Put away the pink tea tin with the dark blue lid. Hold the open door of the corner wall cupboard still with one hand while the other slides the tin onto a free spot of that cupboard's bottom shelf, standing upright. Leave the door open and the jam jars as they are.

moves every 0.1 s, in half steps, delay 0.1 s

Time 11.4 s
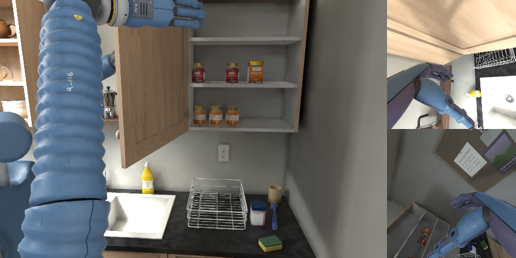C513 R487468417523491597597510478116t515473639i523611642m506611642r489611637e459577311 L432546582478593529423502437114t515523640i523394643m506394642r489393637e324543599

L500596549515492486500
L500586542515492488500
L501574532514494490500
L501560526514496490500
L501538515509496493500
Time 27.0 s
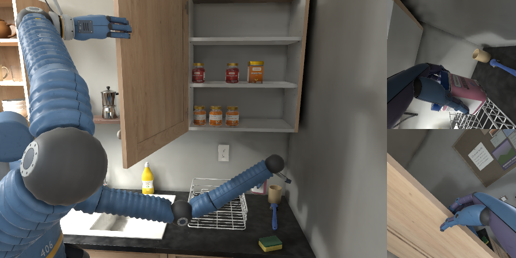C513 R442471476536500593593499464019t515529646i523563642m506564641r489563637e451535347 L587642583471586543463531413077t515498646i522405641m506408642r489405637e485663537

L487390466500522500500
L487386472500522500500e514456503
L487386476500522500500
L488384481500522500500
L488384485500524500500
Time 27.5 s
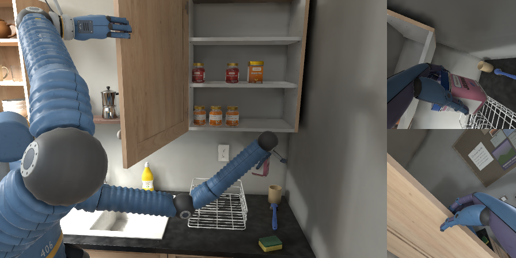C513 R442471476536500593593499464019t515529646i523563642m506564641r489564637e451535347 L585614575481586548445531422076t515498647i522406641m506408642r489405637e488654537

L487384489501524498500
L487384493501522498500
L487384495500522500500
L488384498500524500500
L490390505500524500500
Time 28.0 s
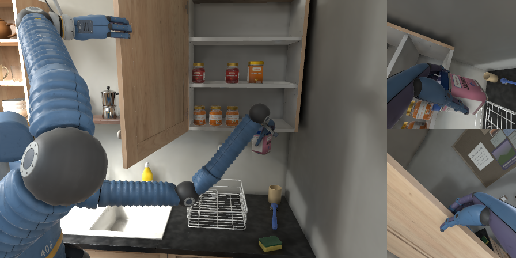C513 R442471476536500593593499464019t515529646i523563642m506564641r489564637e451535347 L583584573492586551430531436076t515498647i522406641m506408642r489405637e491638536

L492408523501518498500
L494432540501512498500
L498462548500508500500
L500482542
L498492523t501481502i500511502r500504500
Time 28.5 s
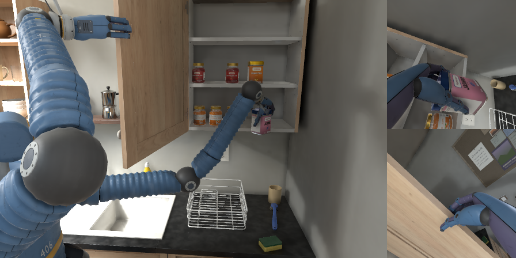C513 R442471476536500593593499464019t515529646i523563642m506564641r489564637e451535347 L583564581499586551421531447076t515498647i522406641m506408642r489405637e492622539

L496494505
hold
Ri498483494r500494498
Lr500502500
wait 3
L496494494
hold
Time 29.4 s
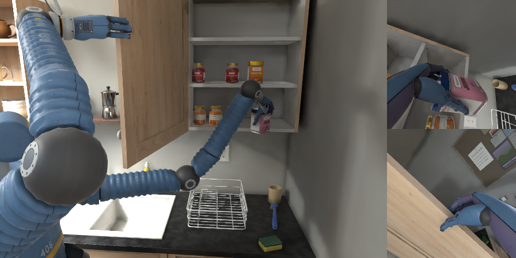C513 R442471476536500593593499464019t515529646i523563642m506564641r489564637e451535347 L583564585499586551421531447077t515499646i523405642m506408642r489405637e491622540

hold
hold
L498486518499500497500t502481501m500503500r500503500
L499482538
L500482555498500499500
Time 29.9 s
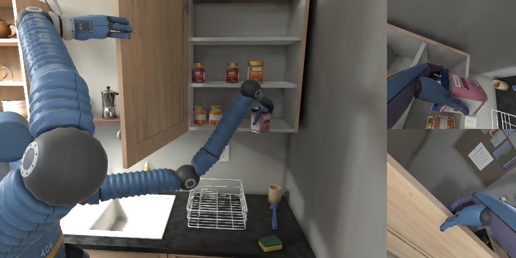C513 R442471476536500593593499464019t515529646i523563642m506564641r489564637e451535347 L583563587500586551421531447079t515500646i523405642m506408642r489405637e491621541

L500488559498500499500
L502492566
L502500571
L502504573
L503506569
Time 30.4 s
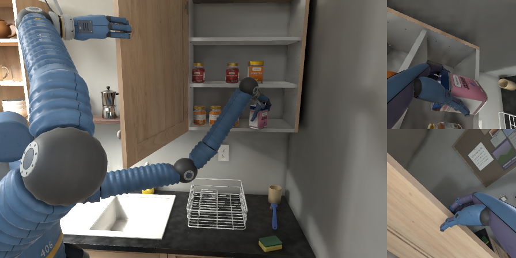C513 R442471476536500593593499464019t515529646i523563642m506564641r489564637e451535347 L585563606500587550421530446081t515502645i523404642m506407642r489405638e489616548

L502504560
L500502553
L501500545
L501498540
L499498534
